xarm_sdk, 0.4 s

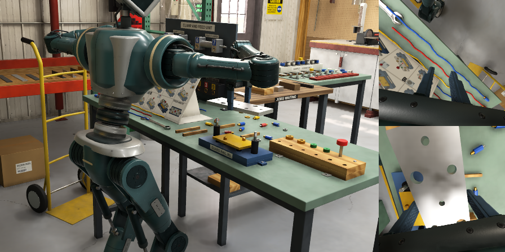R 324 -302 144, 0 -1 -100, 100 0 0, 92. L 281 360 179, 0 0 -100, -35 94 0, 31. Base. Camera -931 -1235 506, 70 66 -28, 69 -72 3
right.set_servo_cartesian([323.7, -302.1, 144.2, -180.0, 0.8, 90.2])
right.set_gripper_position(710)
left.set_servo_cartesian([280.7, 359.8, 178.7, 179.9, -0.2, -159.4])
left.set_gripper_position(237)
base.move(0.0, 0.0, 0.0)

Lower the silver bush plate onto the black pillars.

right.set_servo_cartesian([322.9, -301.7, 147.0, -180.1, 0.9, 90.2])
right.set_gripper_position(633)
left.set_servo_cartesian([279.8, 360.1, 178.9, 180.0, -0.1, -159.4])
base.move(-42.3, -16.1, -9.4)
